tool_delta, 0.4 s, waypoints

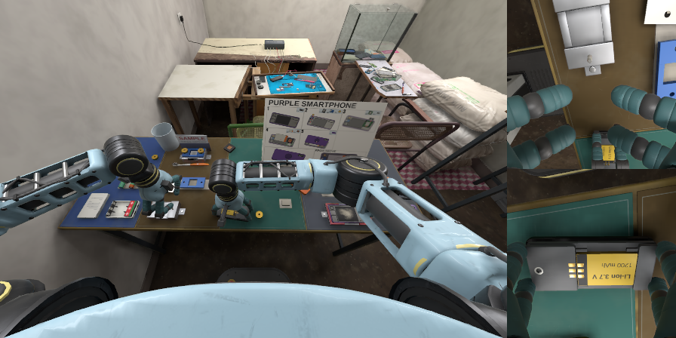R -72 568 221, 0 100 0, -99 0 16, 107, tips 19 -62 132, 19 62 132, -19 62 133, -19 -62 132. L -261 492 223, 0 100 0, 17 0 99, 26, tips 19 21 109, 19 -21 109, -19 -20 109, -19 21 109. Base. Head 0 55. Camera 593, 0 82 57, 100 0 0

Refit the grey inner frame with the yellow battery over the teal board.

R500500502500500500501t500499500i500501500m500501500r500499500 L500500500501500499499t500500500i500500500m500500500r500500499 B500500500
